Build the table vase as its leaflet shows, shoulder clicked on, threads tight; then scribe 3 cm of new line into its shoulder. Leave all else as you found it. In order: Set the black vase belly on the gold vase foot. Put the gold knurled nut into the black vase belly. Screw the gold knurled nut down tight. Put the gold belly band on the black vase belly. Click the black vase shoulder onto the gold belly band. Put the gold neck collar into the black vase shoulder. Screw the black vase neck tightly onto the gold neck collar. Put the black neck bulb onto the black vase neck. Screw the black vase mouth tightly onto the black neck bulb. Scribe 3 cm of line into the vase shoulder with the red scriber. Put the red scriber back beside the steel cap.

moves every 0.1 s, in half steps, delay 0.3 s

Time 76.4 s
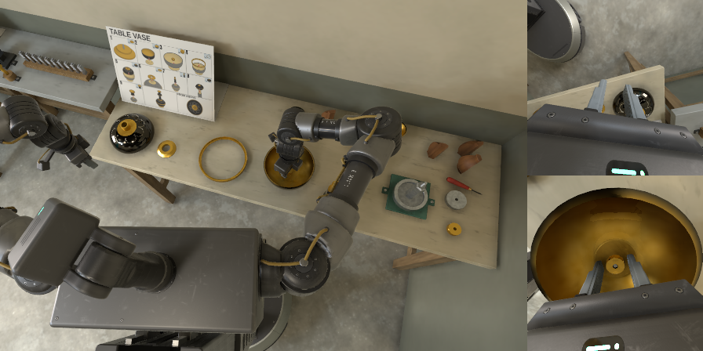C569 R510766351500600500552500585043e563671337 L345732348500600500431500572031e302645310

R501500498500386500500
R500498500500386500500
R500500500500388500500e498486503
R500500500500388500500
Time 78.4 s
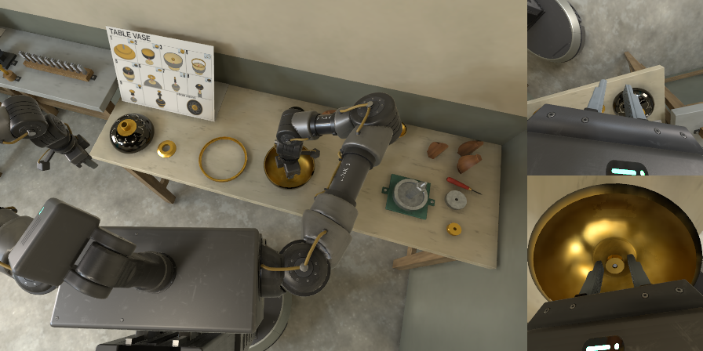C569 R510766351500600501535500406043e558661340 L345732348500600500431500572031e302645310

hold
hold
R500500500500500500460
R500500500500500500460
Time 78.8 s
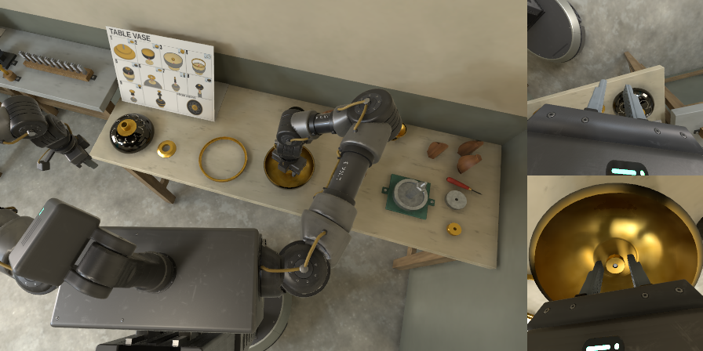C569 R510766351500600501583500444043e557658341 L345732348500600500431500572031e302645310

R500500500500500500460
R500500500500500500468
R500500500500508500500
R500500500500546500500
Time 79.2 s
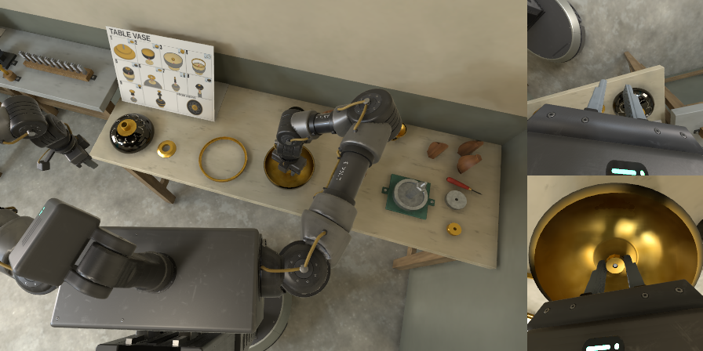C569 R510766351500600501583500444030e557658341 L345732348500600500431500572031e302645310

R500500500499586502500
R500500500499608502500
R500500500500614500500
R500500500500614500500e506512499
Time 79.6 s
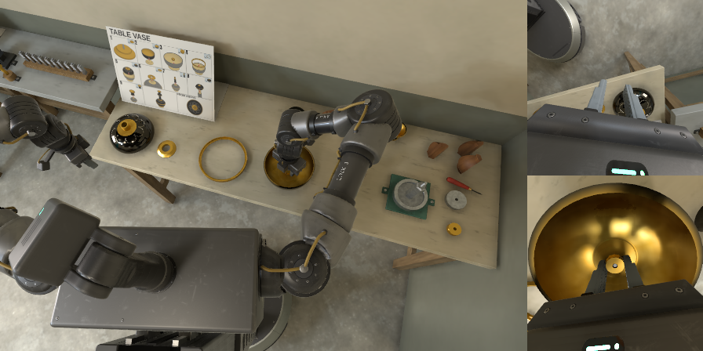C569 R510766351500600500569500428030e557659341 L345732348500600500431500572031e302645310

R500500500500614500500
R500500500500614500500
R500500500500614500500e504508498
R500500500500614500500
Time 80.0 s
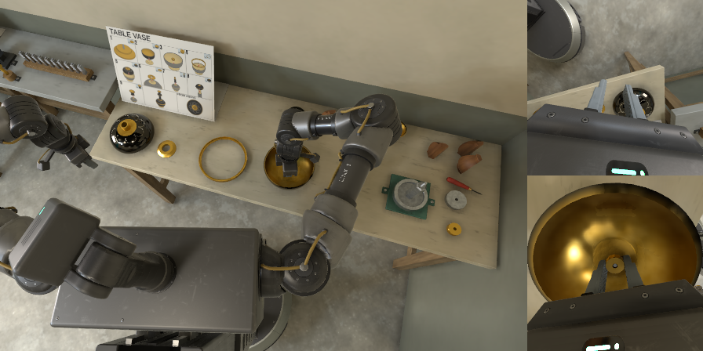C569 R510766351500600500486500401030e559662340 L345732348500600500431500572031e302645310

R500500500500614500500
R498500499500614500500
R498500499500614500500
R498500499500614500500e505512496
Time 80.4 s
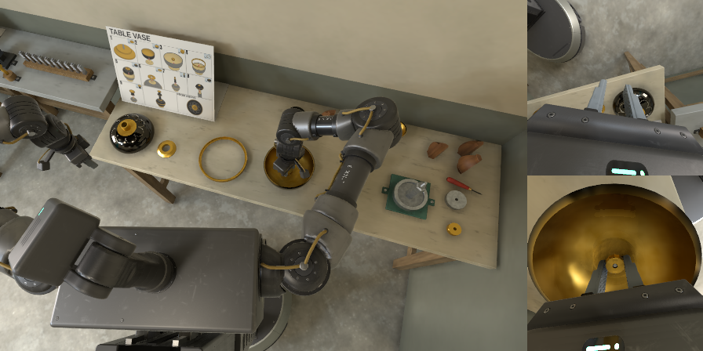C569 R510766351500600500425500434030e560664339 L345732348500600500431500572031e302645310

R498500499500614500500
R498500499500614500500
R498500499500614500500e505510496
R498500499500614500500
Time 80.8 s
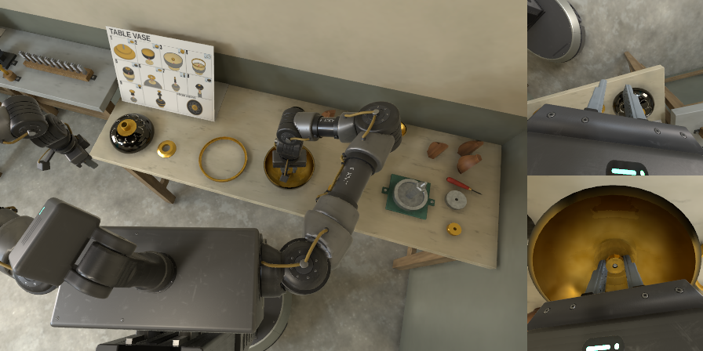C569 R510766351500600500402500519030e561668338 L345732348500600500431500572031e302645310

R498500499500614500500
R498500499500614500500e505510496
R498500499500614500500
R498500499500614500500
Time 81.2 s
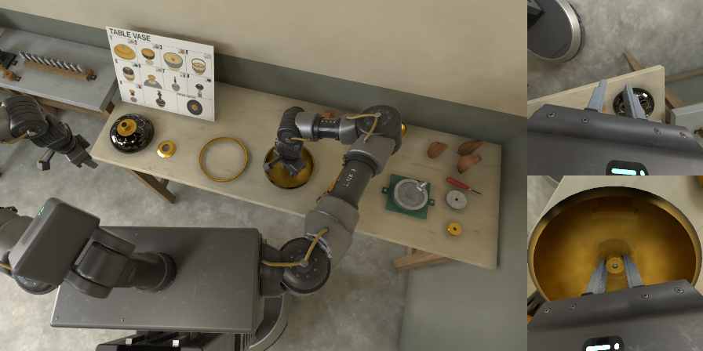C569 R510766351500600500438500578030e562670338 L345732348500600500431500572031e302645310

R498500499500614500500
R498500499500614500500e495492504
R498500499500614500500
R498500499500616500500e499494502
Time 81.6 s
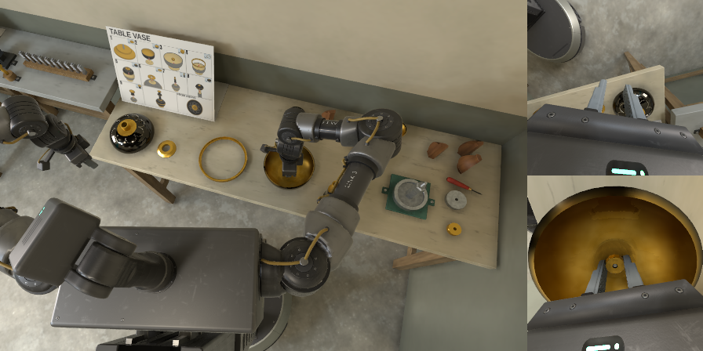C569 R510766351500600500515500599030e563672337 L345732348500600500431500572031e302645310

R497500500500614500500
R498500499500612500500
R500500500500606500500
R500500500500570500500
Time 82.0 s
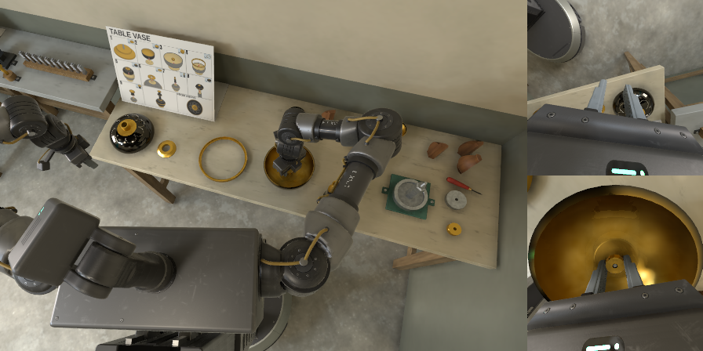C569 R510766351500600500582500557030e563672337 L345732348500600500431500572031e302645310

hold
hold
hold
R500500500500500500513
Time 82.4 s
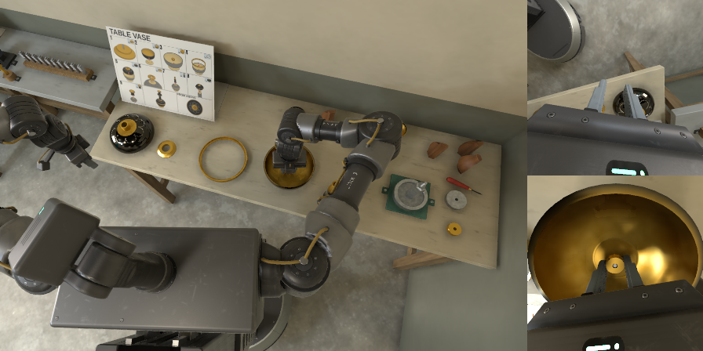C569 R510766351500600500600500500030e564674336 L345732348500600500431500572031e302645310

hold
hold
hold
hold
R500500500
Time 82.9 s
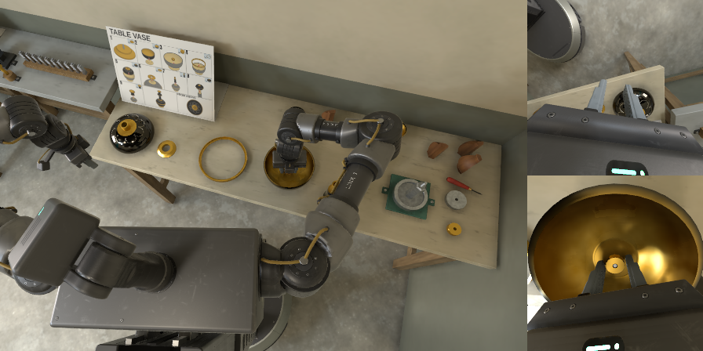C569 R510766351500600500600500500043e564674336 L345732348500600500431500572031e302645310

R500500500500476500500e498490503
R500500500500434500500
R500500500500400500500
R498500499500386500500
R500500500500386500500e494486505
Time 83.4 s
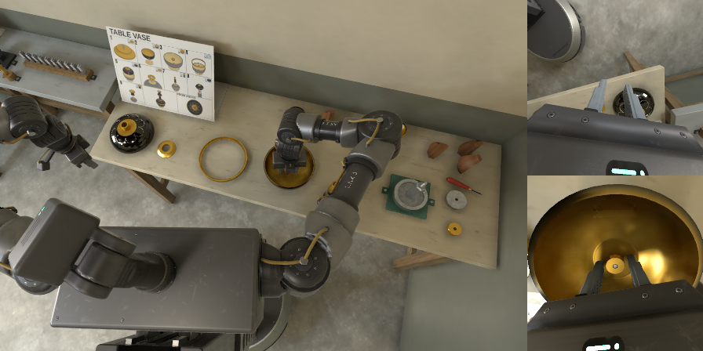C569 R510766351500600500598500520043e563673337 L345732348500600500431500572031e302645310

R500498500500386500500
R500498500500386500500
R500500500500386500500
R500500500500388500500e494486505
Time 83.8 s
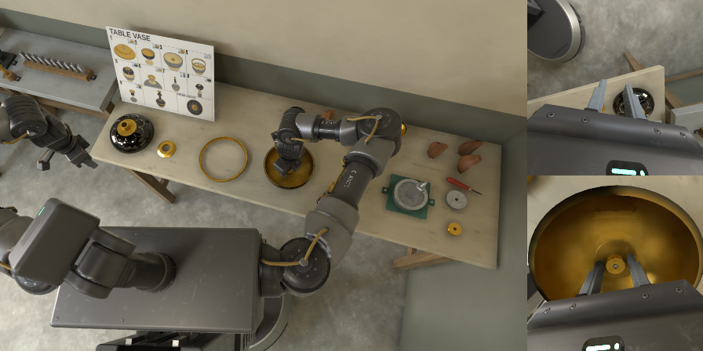C569 R510766351500600500562500579043e563671337 L345732348500600500431500572031e302645310

R500500500500386500500
R500500500500386500500
R500500500500386500500
R500500500500386500500e494482505
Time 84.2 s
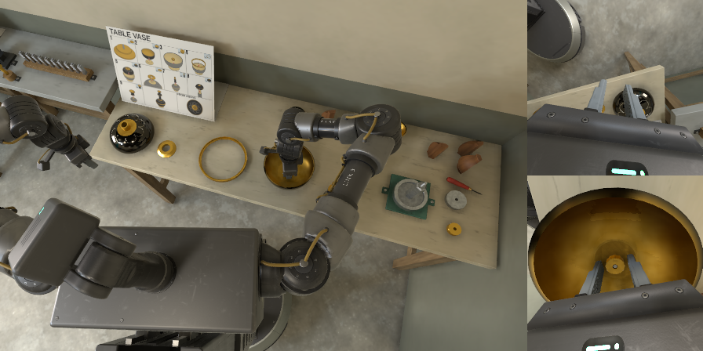C569 R510766351500600500485500599043e562669338 L345732348500600500431500572031e302645310

R501500498500386500500
R500498500502386501500
R500500500500386500500
R500500500500386500500e492486504
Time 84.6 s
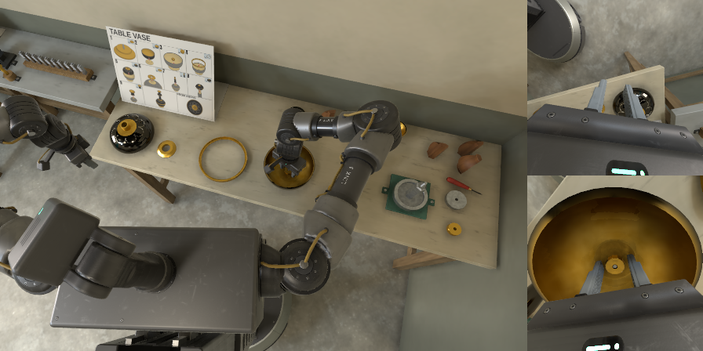C569 R510766351500600499418500557043e561666339 L345732348500600500431500572031e302645310

R500500500500386500500
R500498500500386500500
R500498500500386500500
R501500498500388500500e495482504
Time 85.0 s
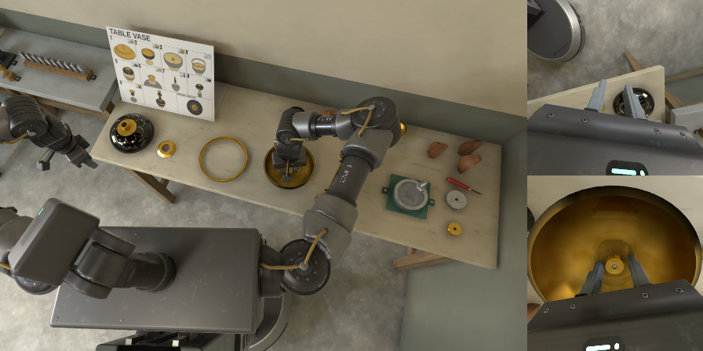C569 R510766351500600500405500470043e559663340 L345732348500600500431500572031e302645310

R501500498500388500500e499490502
R498500499500386500500e503504500
R500500500500386500500
R500500500500386500500
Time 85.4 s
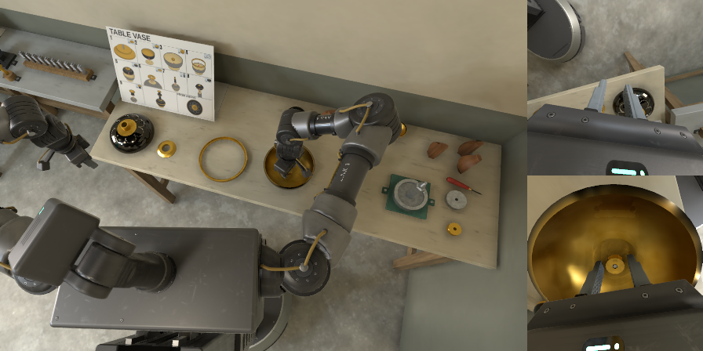C569 R510766351500600500456500410043e558661341 L345732348500600500431500572031e302645310

R499498502500388500500
R500500500498388499500e503506500
R500500500500386500500
R501502498500412500500
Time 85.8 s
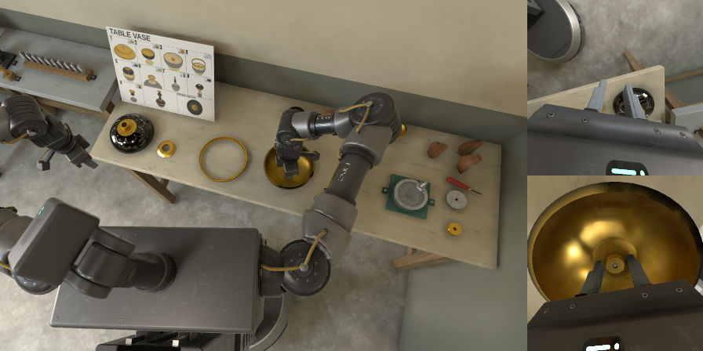C569 R510766351500600501535500406043e558660341 L345732348500600500431500572031e302645310

R500500500500452500500
hold
hold
R500500500500502500460
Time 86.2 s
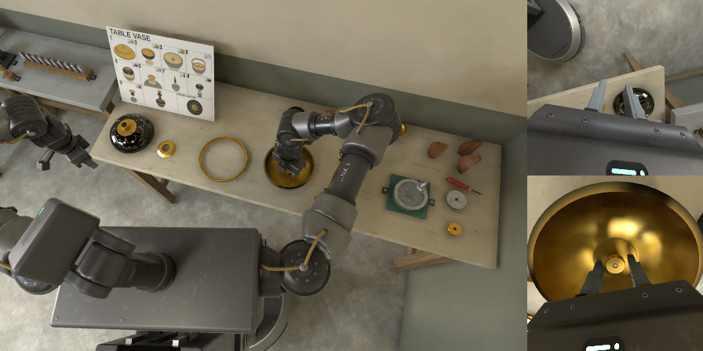C569 R510766351500600501581500441043e558661340 L345732348500600500431500572031e302645310

R502500501500502500460
R503500500500500500460
R501500498500500500467
hold
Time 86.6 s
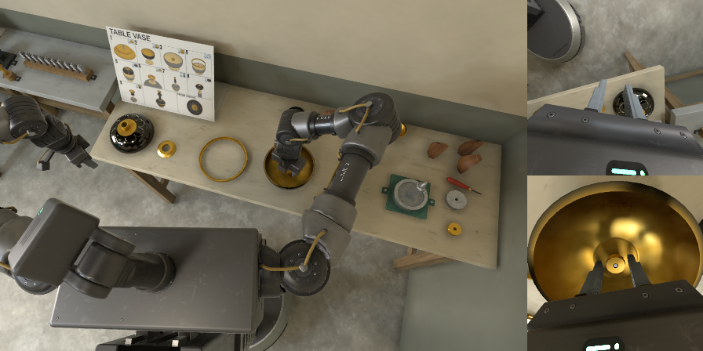C569 R510766351500600500582500443041e558661340 L345732348500600500431500572031e302645310

hold
R500500500500524500500
R500500500500568500500
R500500500500600500500
R500500500500612500500e508512496
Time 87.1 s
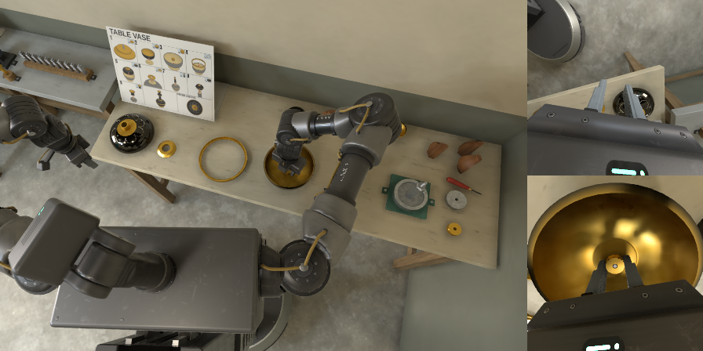C569 R510766351500600500582500443030e558661340 L345732348500600500431500572031e302645310

R500500500500614500500
R500500500500614500500
R500500500500614500500e508510496
R500500500500614500500
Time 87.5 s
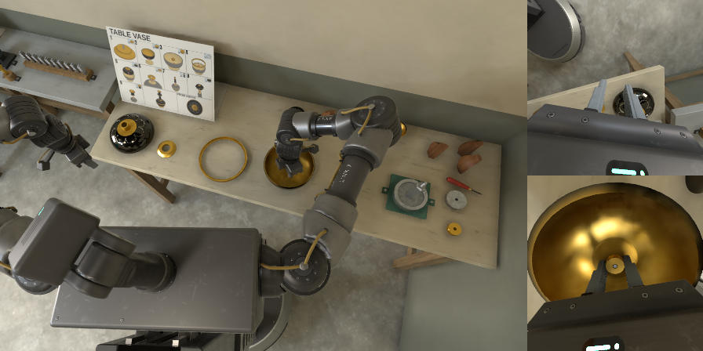C569 R510766351500600500535500406030e559663340 L345732348500600500431500572031e302645310

R498500499500614500500
R498500499500614500500
R498500499500614500500e501508498
R498500499500614500500
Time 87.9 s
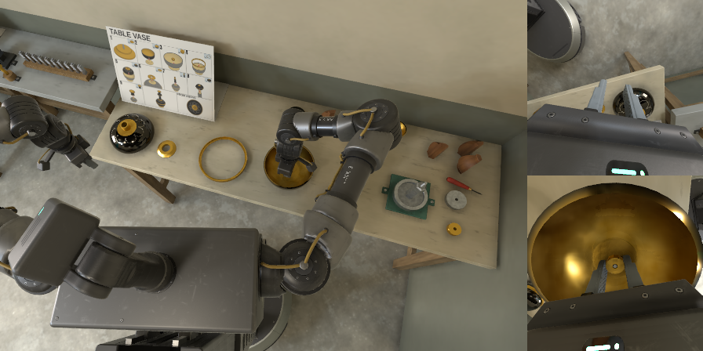C569 R510766351500600500456500410030e561666339 L345732348500600500431500572031e302645310

R498500499500612500500
R498500499500614500500
R498500499500614500500
R498500499500614500500e501508498
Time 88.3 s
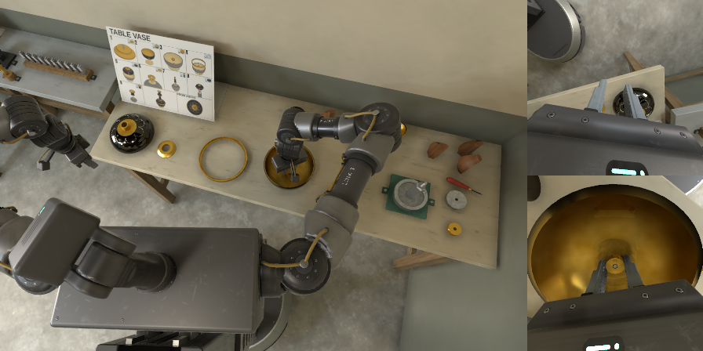C569 R510766351500600500405500470030e562668338 L345732348500600500431500572031e302645310

R498500499500614500500
R498500499500612500500
R498500499500614500500
R498500499500614500500e495492504
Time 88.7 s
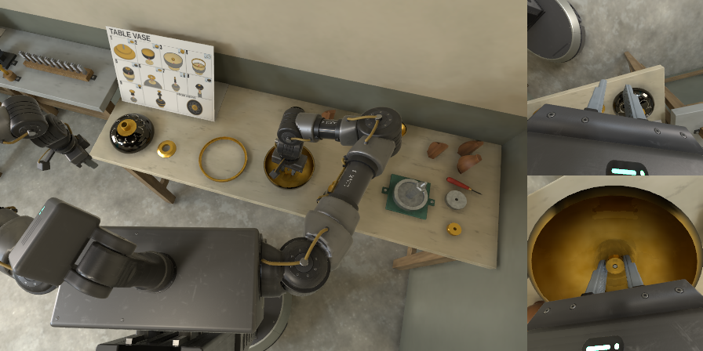C569 R510766351500600500418500557030e563671337 L345732348500600500431500572031e302645310

R498500499500614500500
R498500499500612500500e499494502
R498500499500614500500
R498500499500614500500
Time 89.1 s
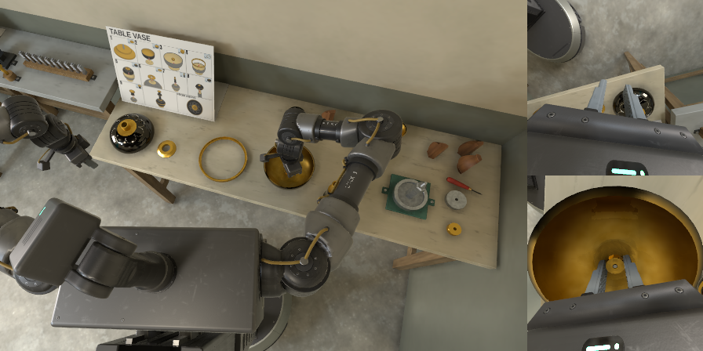C569 R510766351500600500475500597030e563672337 L345732348500600500431500572031e302645310

R498500499500614500500e499498502
R498500499500614500500e498492503
R498500499500614500500
R498500499500614500500e501508498
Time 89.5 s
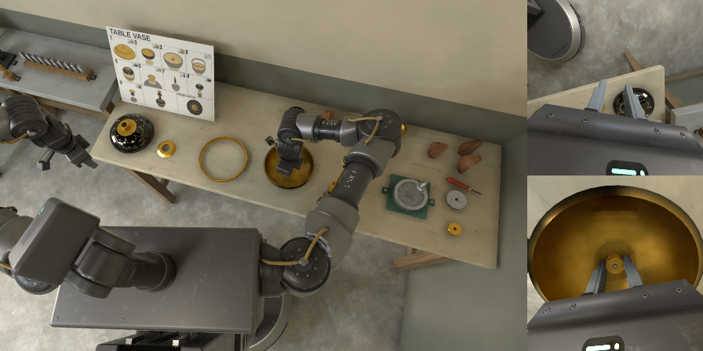C569 R510766351500600500553500585030e563673337 L345732348500600500431500572031e302645310

R498500499500590500500
R500500500500548500500
hold
hold
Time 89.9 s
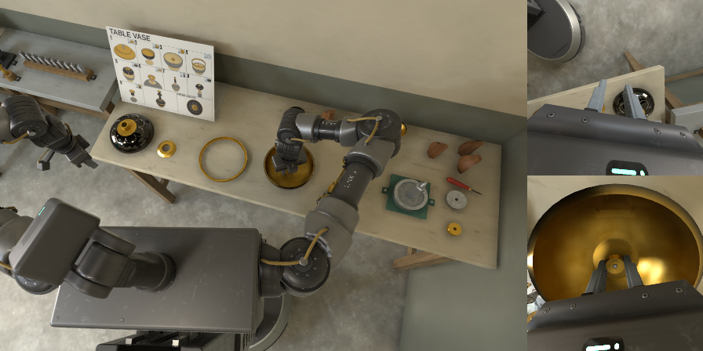C569 R510767351500600500598500520030e563672337 L345732348500600500431500572031e302645310

hold
R498500499500500500513
hold
hold
hold
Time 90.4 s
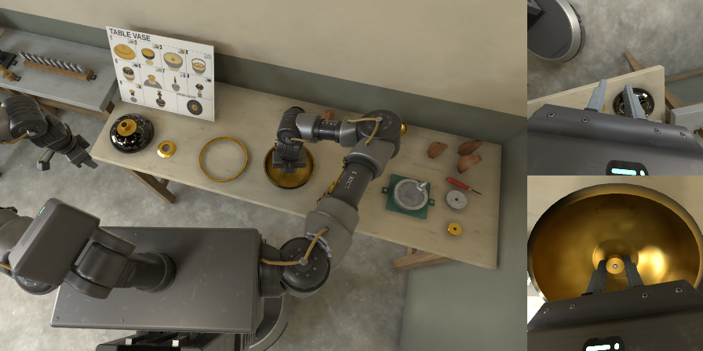C569 R510767351500600500600500499030e563673337 L345732348500600500431500572031e302645310

hold
hold
R502500501500476500500
R502500501500436500500
R500498500500406500500e498486503
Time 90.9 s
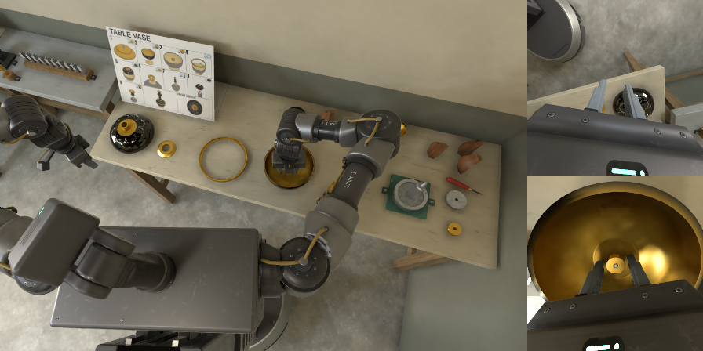C569 R510767351500600500600500499043e563673337 L345732348500600500431500572031e302645310

R500498500500396500500
R500500500500394500500
R501502498500394500500e495490504
R500500500500394500500
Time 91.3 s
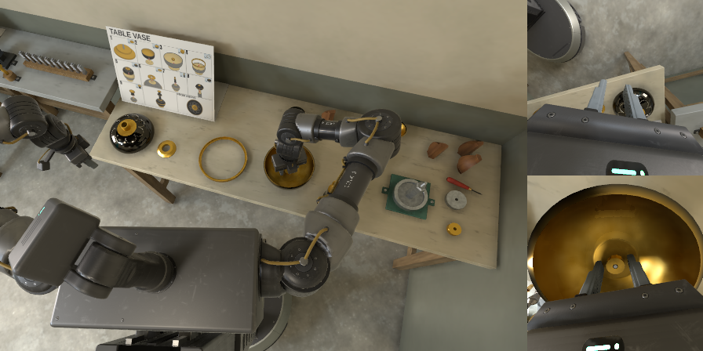C569 R510767351500600500593500537043e563672337 L345732348500600500431500572031e302645310

R500498500500394500500
R500500500500394500500
R500500500500394500500e494484505
R500500500500394500500
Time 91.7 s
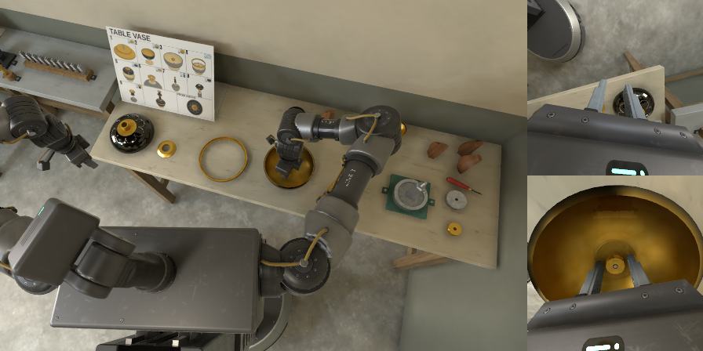C569 R510767351500600500542500591043e562670338 L345732348500600500431500572031e302645310

R500498500500394500500
R500498500500394500500
R500500500500394500500e494486505 Le500498500
R501500498500394500500
